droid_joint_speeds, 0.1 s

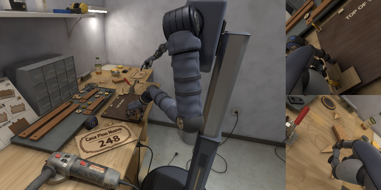R joints 17 83 -50 105 56 -26 25, 452 -426 164, 0 0 -100, 98 20 0, 0, tips 33 78 94, 29 109 122, 5 40 64, -10 38 59, -22 37 54. L joints -19 12 -40 113 -34 -69 59, 313 85 34, 0 1 -100, -98 -20 0, 50, tips 15 -3 124, 15 -93 125, 6 -44 73, -10 -40 62, -22 -39 58. Torso joints 941. Base. Camera -63 796 586, 37 -81 -45, -90 -43 4

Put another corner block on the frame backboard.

[0.00, 0.00, 0.00, 0.00, 0.00, 0.00, 0.00, 1.00, 0.000, 0.000, 0.000, 0.000, 0.000, 0.000, 0.000, 0.000, 0.000, 0.000, 0.000, 0.000, 0.000, 0.000, 0.000, -0.01, -0.03, 0.00, 0.31, 0.04, -0.26, -0.20, 0.48, 0.000, 0.000, 0.000, 0.000, 0.000, 0.000, 0.000, 0.000, 0.000, 0.000, 0.002, 0.013, 0.000, 0.000, 0.000, 0.000, 0.000, 0.000, 0.00]
